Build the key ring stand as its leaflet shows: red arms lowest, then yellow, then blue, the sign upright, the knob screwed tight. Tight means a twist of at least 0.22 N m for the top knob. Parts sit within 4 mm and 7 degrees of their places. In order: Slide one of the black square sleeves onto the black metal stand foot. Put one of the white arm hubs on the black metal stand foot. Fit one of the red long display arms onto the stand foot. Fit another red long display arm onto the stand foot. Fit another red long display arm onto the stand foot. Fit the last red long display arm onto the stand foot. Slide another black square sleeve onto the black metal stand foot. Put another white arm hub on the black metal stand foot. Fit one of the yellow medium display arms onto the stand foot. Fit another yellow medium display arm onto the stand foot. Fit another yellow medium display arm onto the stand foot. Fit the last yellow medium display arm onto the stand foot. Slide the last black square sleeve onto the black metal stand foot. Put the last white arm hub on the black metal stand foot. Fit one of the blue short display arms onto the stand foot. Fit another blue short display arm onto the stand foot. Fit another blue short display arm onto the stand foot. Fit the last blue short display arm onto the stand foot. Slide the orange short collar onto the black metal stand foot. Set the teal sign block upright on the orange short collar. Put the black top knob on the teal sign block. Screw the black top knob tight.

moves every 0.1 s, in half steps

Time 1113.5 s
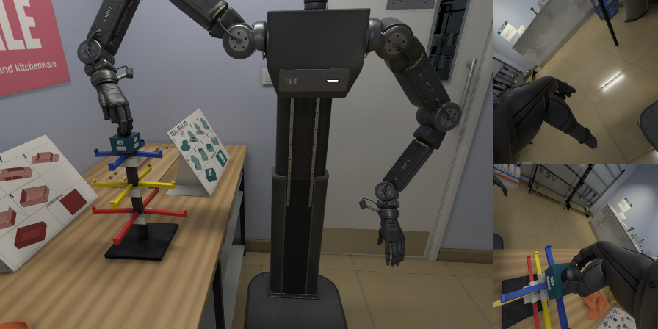C524 R419556438499600500553500415024t513521604i521557605m505558605r491534552l482533547e438456486 L614670447500600500508500600081t513510603i518411604m503410605r489410602l476412586e653562481

R500498500500632500500i497482494r500500498
R500498500500630500500r500500498l501501498
R500498500500630500500r500500498
R500498500500630498500
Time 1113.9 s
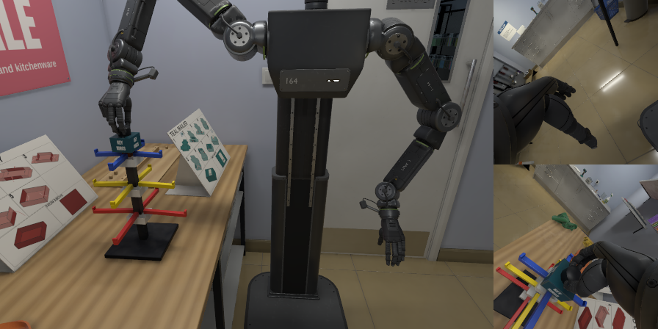C524 R419556438499600499483499402024t513521604i521557605m506558605r492534550l482534545e442454499 L615670447500600500508500600081t513510603i518411604m503410605r489410602l476412586e653562481

R500498500502630498500m499483493r500501498l500500498e479600634
R500498500502630498500
R500498500502626500500
R500498500500610502500
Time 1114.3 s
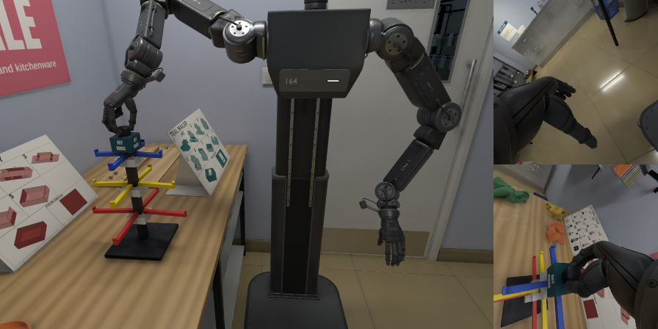C524 R419557438501600500423501437024t511522604i521557605m506559605r492535548l482534543e438469516 L614670447500600500508500600081t513510603i518411604m503410605r489410602l476412586e653562481

R500498500500592502500t506534484r500501499l500501500
R500498502500578502500
R500498502502572502500t506528489i497487495m498485494r500501499e466522450
R500498504502568500500t505524491i498488496m499487495l500501499e472510442
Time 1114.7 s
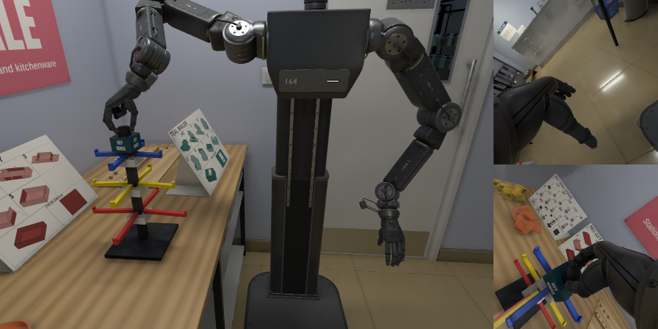C524 R419557438500600500403500476024t512521604i520557605m505559605r492536547l482535543e432477511 L614670447500600500508500600081t513510603i518411604m503410605r489410602l476412586e653562481

R500498504502568500500t506528489i497486496m499485495e478498434
R502498504500568500500t506532486i497484494m499483493e482490432
R502498504500568500500t506535484i497482494m499482493e490474424
R502498504500568500500e501458416
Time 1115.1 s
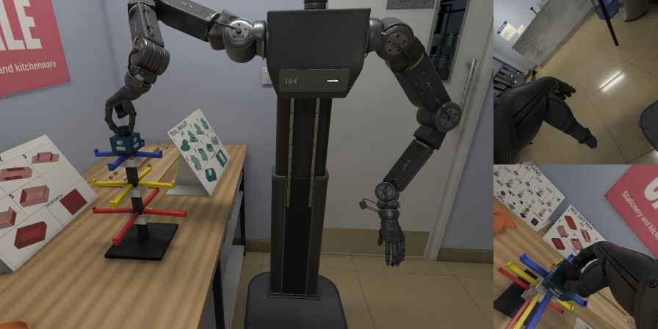C524 R419557438500600500401500513024t512521604i521557605m505559605r492536547l482536542e428475500 L614670447500600500508500600081t513510603i518411604m503410605r489410602l476412586e653562481

R502498504500568500500e509452412
R504496504500566500500e515454414
R504496504500566500500e516460420
R504496504500566500500t509535484m498481492e516466428
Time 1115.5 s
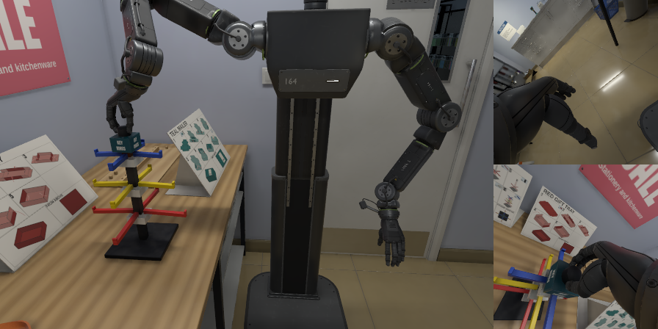C524 R419557437500600500412500548023t510522604i521556605m506559605r492536547l482536542e430468487 L614670447500600500508500600081t513510603i518411604m503410605r489410602l476412586e653562481

R504496504500564498500e518470432
R506496504500548498500
hold
Rt510535483
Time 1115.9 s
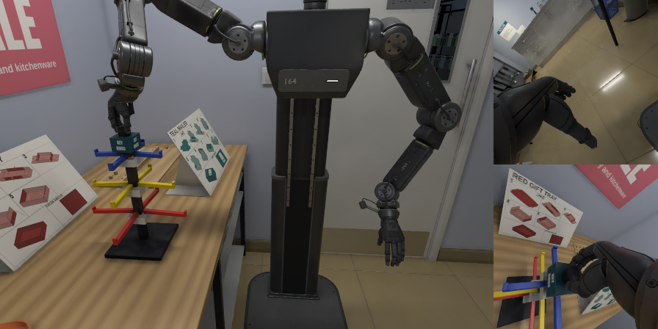C524 R418557437500600501427500568023t510522604i521556605m505559605r492536547l482536542e431465479 L614670447500600500508500600081t513510603i518411604m503410605r489410602l476412586e653562481

hold
hold
hold
Rt505519494i497491497m500490497
Rt499500500i500499500m500499500
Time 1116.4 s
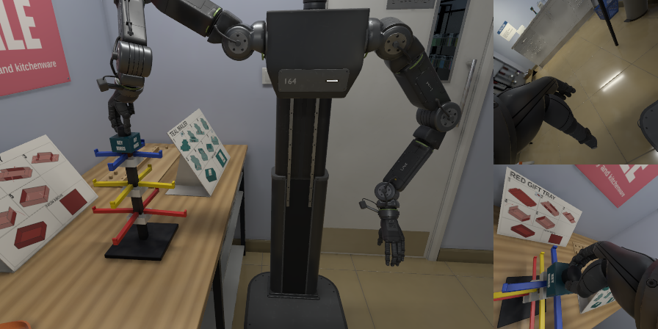C524 R419557437500600501427500569024t511521604i521557605m506560605r492536547l482536542e431465478 L614670447500600500508500600081t513510603i518411604m503410605r489410602l476412586e653562481

Rt500499500i500501500m500501500
Rt500498500i500501500m499501500
Ri499501500m500501500
Rt500498500i499501500m500502500
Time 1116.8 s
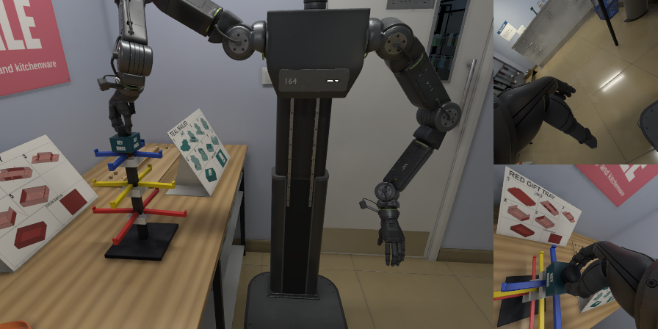C524 R419556438500600500428500569030t511519604i522560606m505562606r492536547l482536542e432465479 L614670447500600500508500600081t513510603i518411604m503410605r489410602l476412586e653562481

Rt501492500i499506500m500507500r500498502l500500502
Rt501493500i499507499r500497503l500498504
Rt501496500i498506499m500503499r500499505l501498505
Ri499502500m500499500r500500503l500499503
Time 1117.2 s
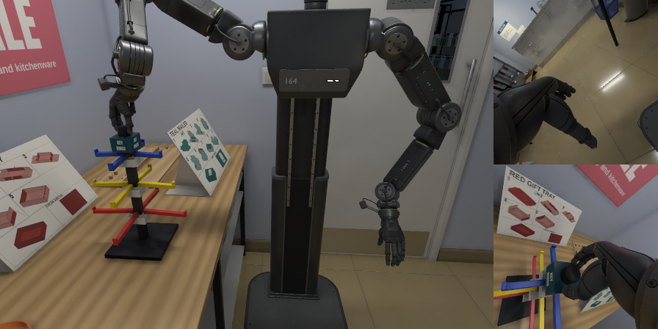C524 R419556438500600500427500569042t512513604i520567605m505568605r492534551l482534546e432465479 L614670447500600500508500600081t513510603i518411604m503410605r489410602l476412586e653562481

R500500502i499499501m500498500r500500502l501498503
Rt501500500r500500502
Ri500499500l501499502
Rr500500502
Rr500500502
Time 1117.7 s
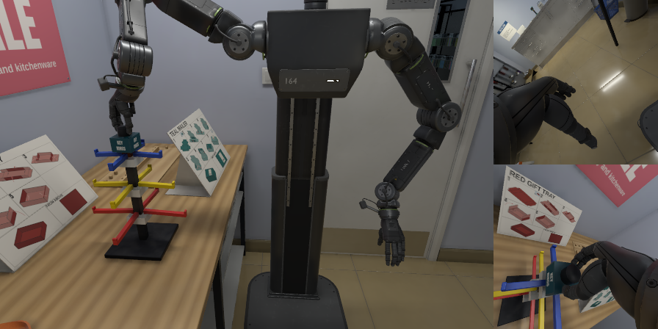C524 R419556438501600500427500569040t512513604i520566605m505566605r492534554l483532549e432465479 L614670447500600500508500600081t513510603i518411604m503410605r489410602l476412586e653562481

Rl500500501
hold
Rr500500501
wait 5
R500498500500460502500e532454486
R500498500500420500500e544436498
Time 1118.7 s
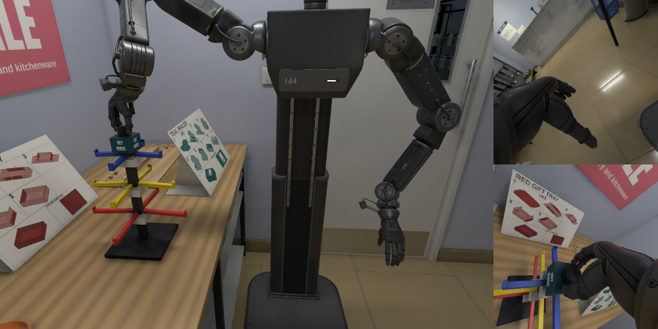C524 R419557438500600500421500561040t513513604i520566605m505566605r492534556l482532550e432463478 L614670447500600500508500600081t513510603i518411604m503410605r489410602l476412586e653562481

R502498502500390500500e538446534
R506496504500378500500e526466568
R506498504500372500500
R504498504500374500500
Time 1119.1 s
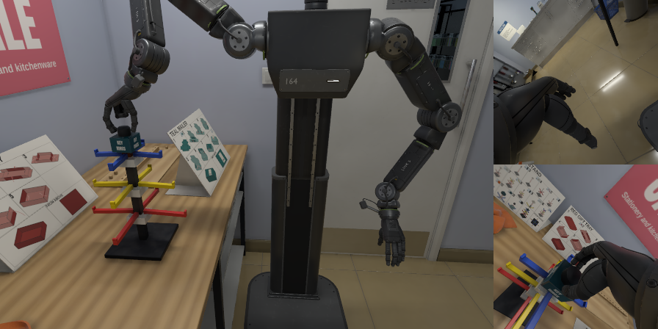C524 R419556438500600500400500499040t513513604i520566605m505566605r492534556l482532550e438456485 L614670447500600500508500600081t513510603i518411604m503410605r489410602l476412586e653562481

R504500504500386500500
R504498502500406500500
R504498502500436500500
R504498502
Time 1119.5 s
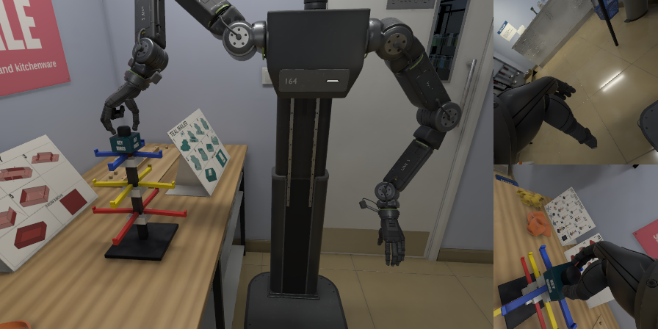C524 R419556438500600500412500452040t513513604i520566605m505566605r492534556l482532550e441453495 L614670447500600500508500600081t513510603i518411604m503410605r489410602l476412586e653562481

hold
hold
hold
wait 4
Rt500505501i500495500m500495500
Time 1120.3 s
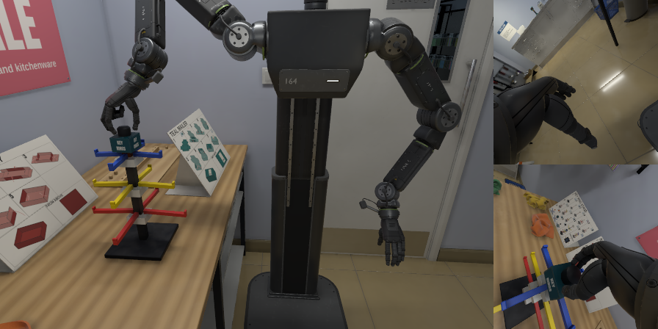C524 R419556438500600500414500449040t513513604i520566605m505566605r492534556l482532550e442453496 L614670447500600500508500600081t513510603i518411604m503410605r489410602l476412586e653562481

R500500502
Ri500495500m500495500
Rt500505500i500495500m500494500
Rt500506500i500495500m500500499
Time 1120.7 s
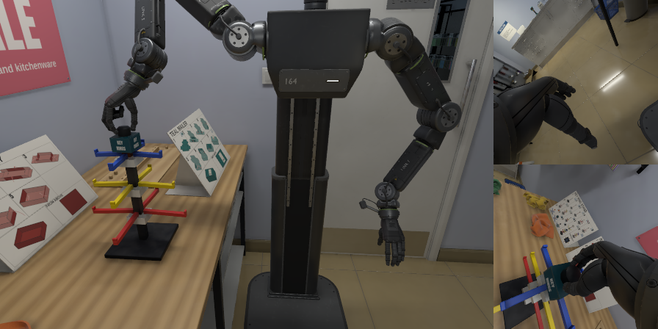C524 R419556438500600500414500449029t513518605i520560606m505561606r492534556l482532550e442453496 L614670447500600500508500600081t513510603i518411604m503410605r489410602l476412586e653562481

Ri500499500
Rt500508498i499496499m500495498
Rt502521493i498488497m500486496r500500498l500501498
Rt503528489i498484495m500483495l501500498
R500498500500502500500i498484495r500500497l501500498
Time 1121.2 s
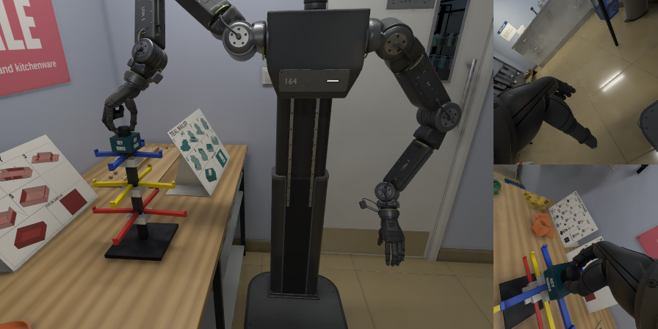C524 R419556438500600500414500449025t513521604i520559605m505559605r492534554l483533548e442453496 L614670447500600500508500600081t513510603i518411604m503410605r489410602l476412586e653562481

R502498500500516500500t503528489i498484495l501500498
R502498500500532500500t503529489m499485495r500500498l500500498e496498476
R502498500500544500500t503530488i498484495r500500498l500500498
R502498500500552500500m499484494r500500498l500500498
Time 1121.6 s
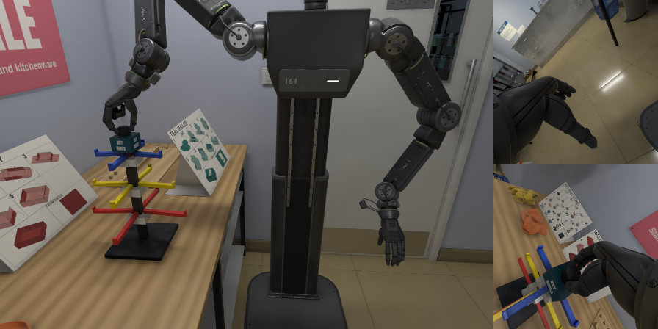C524 R419556438500600500407500464024t509521604i521558605m505559605r492534551l483533546e441454494 L614670447500600500508500600081t513510603i518411604m503410605r489410602l476412586e653562481

R502498502500554500500t507534485i497482494m499482493r500500498
R500498502500552500500t510537482i497481493m499480491r500500498l500500498
R500498504500538500500t512537482r500500498l500501498
Rt514537482
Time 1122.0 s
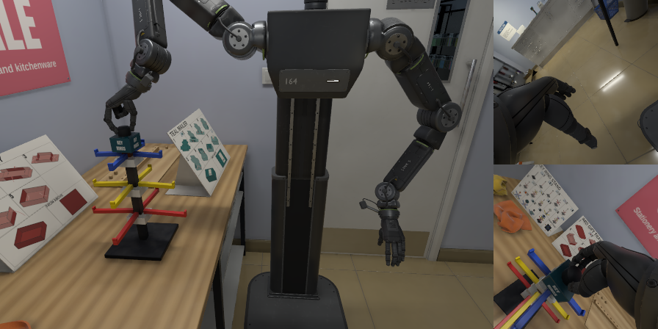C524 R419557438500600500401500489022t505522604i521556605m503559605r492533549l482533544e439455490 L614670447500600500508500600081t513510603i518411604m503410605r489410602l476412586e653562481

Rm501481492r499501499
hold
Rt516537481r500501499l500501500
hold
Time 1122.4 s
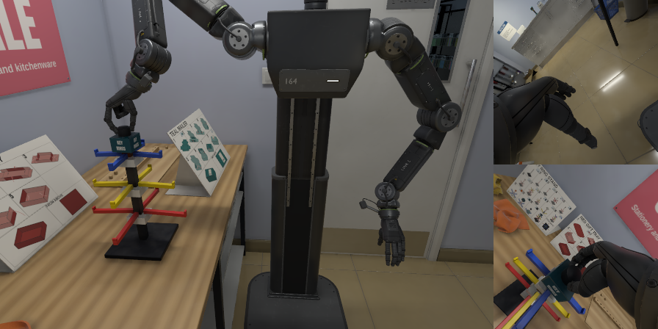C524 R419557438500600500400500491023t507522604i522556605m505559605r492534548l482534543e438456489 L614670447500600500508500600081t513510603i518411604m503410605r489410602l476412586e653562481

hold
Rt509520494i497490498m499490497
Rt499500500i500499500m500499500l500499500
Rt499499500i500501500m500501500
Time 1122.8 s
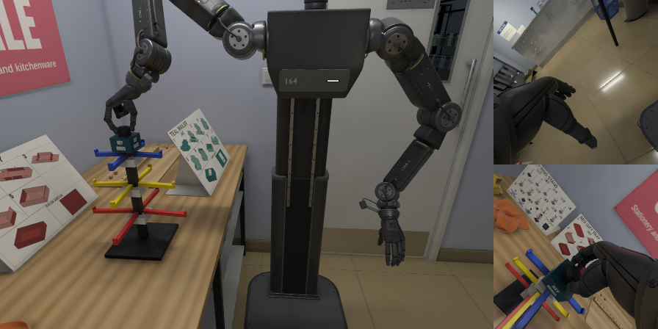C524 R419556438500600500400500491025t506520604i522557605m505560606r492535548l482534543e438456489 L614670447500600500508500600081t513510603i518411604m503410605r489410602l476412586e653562481

R502498502t500499500i500501500m500501500
Rt500499500i500502500m500502500
Rt500498500i500502500m500503500
Rt503491500i499509500m500508500r500499502l500500502
Rt505492500i498508500m500506500r500499505l500499503
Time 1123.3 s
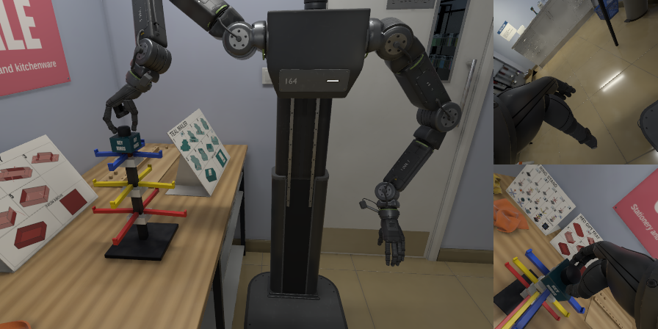C524 R419556438500600500400500491037t507515604i522564605m505566606r492534549l482534544e439455489 L614670447500600500508500600081t513510603i518411604m503410605r489410602l476412586e653562481

Rt505495500i498505500m500503500
Ri498500500m500499500l501499504
Rt502501500r500500502
Rl500500503
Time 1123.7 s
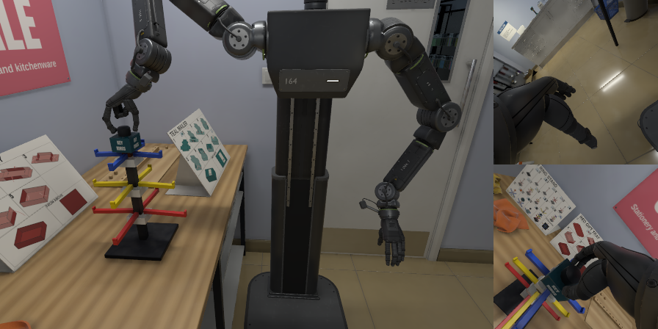C524 R419556438500600500400500491041t512513604i520566605m505566606r492533553l482532549e439455489 L614670447500600500508500600081t513510603i518411604m503410605r489410602l476412586e653562481

Rr500500502l500500501
Rl500500501
hold
Rr500500501
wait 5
R500482500t501498500i500502500m500501500e508492512
R500462502e514490532
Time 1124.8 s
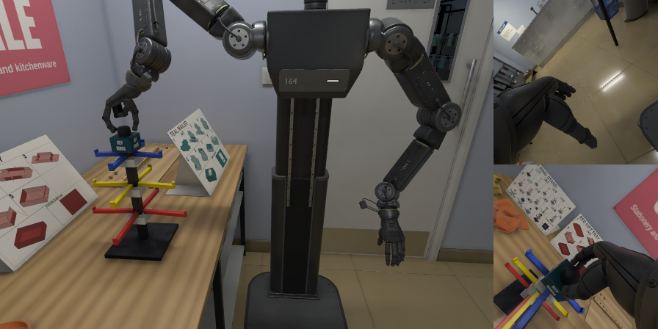C524 R419555438500600500400500491042t512512604i520566605m505566606r492533555l482532550e439455489 L614670447500600500508500600081t513510603i518411604m503410605r489410602l476412586e653562481

R498446506e518488550
R496442514e520492562
R488446526e522496570
R478452538e526502578
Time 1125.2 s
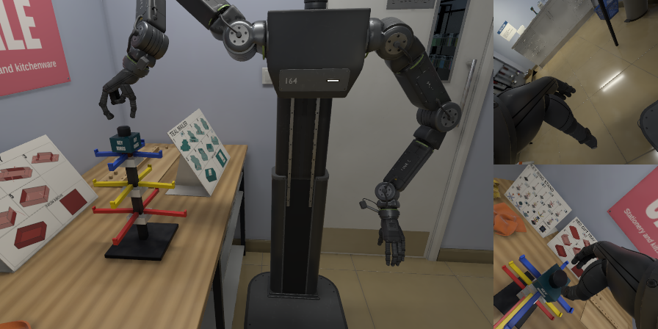C524 R418546440500600500400500491043t513511604i520568605m505567606r492533555l482532550e442453498 L614670447500600500508500600081t513510603i518411604m503410605r489410602l476412586e653562481

R466456554e529510594
R458458568e533520604
R458460572e531530606
R460464568e527538598
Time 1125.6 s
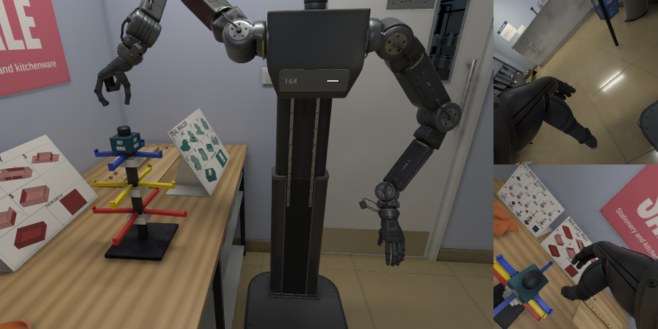C524 R411540450500600500400500491044t513511604i520568605m505567606r492533555l482532550e447456514 L614670447500600500508500600081t513510603i518411604m503410605r489410602l476412586e653562481

R468472556e524536578
R476480542e518530556
R486486526e514518536
hold
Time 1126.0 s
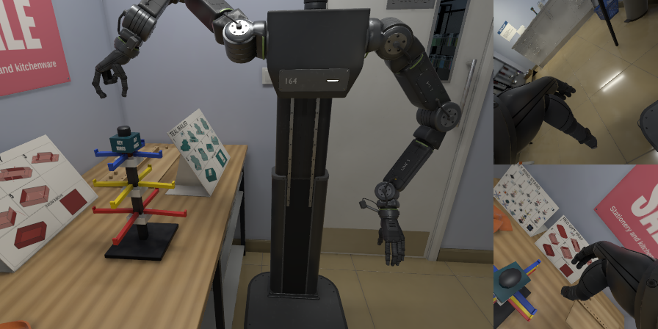C524 R408536457500600500400500491044t513511604i520568605m505567606r492533555l482532550e451461525 L614670447500600500508500600081t513510603i518411604m503410605r489410602l476412586e653562481

R498496504
hold
hold
hold
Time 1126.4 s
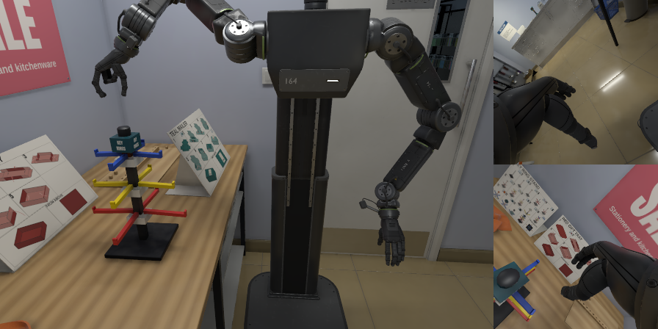C524 R407536457500600500400500491044t513511604i520568605m505567606r492533555l482532550e451461526 L614670447500600500508500600081t513510603i518411604m503410605r489410602l476412586e653562481

hold
hold
hold
hold
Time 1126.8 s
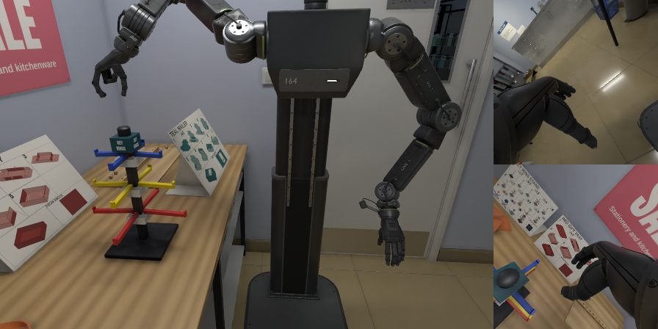C524 R407536457500600500400500491044t513511604i520568605m505567606r492533555l482532550e451461526 L614670447500600500508500600081t513510603i518411604m503410605r489410602l476412586e653562481

done
